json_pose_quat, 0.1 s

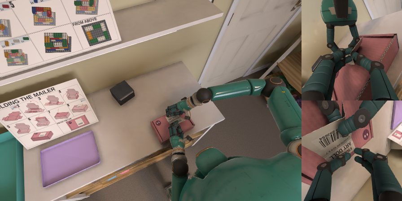R 458 -7 85, 20 57 -80, 27 75 61, 7, tips 0 -11 144, 12 14 147, -12 14 147. L 385 -3 101, 86 -44 -26, -49 -57 -66, 0, tips 0 8 145, 12 -5 146, -12 -5 146. Base. Camera 169 238 891, 45 -19 -87, -41 -91 -1
{"right": {"position": [0.458, -0.007, 0.085], "rotation": [0.052, 0.161, 0.934, 0.315], "gripper": 0.007, "thumb": [0.000, -0.011, 0.144], "index": [0.012, 0.014, 0.147], "middle": [-0.012, 0.014, 0.147]}, "left": {"position": [0.385, -0.003, 0.101], "rotation": [0.086, -0.650, 0.454, -0.603], "gripper": 0.000, "thumb": [0.000, 0.008, 0.145], "index": [0.012, -0.005, 0.146], "middle": [-0.012, -0.005, 0.146]}, "base": [0.000, 0.000, 0.000]}

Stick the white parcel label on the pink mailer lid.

{"right": {"position": [0.458, -0.007, 0.079], "rotation": [0.052, 0.161, 0.934, 0.314], "gripper": 0.012, "thumb": [0.000, -0.015, 0.146]}, "left": {"position": [0.385, -0.003, 0.102], "rotation": [0.086, -0.650, 0.454, -0.604], "thumb": [0.000, 0.006, 0.144], "index": [0.012, -0.004, 0.146], "middle": [-0.012, -0.003, 0.146]}}
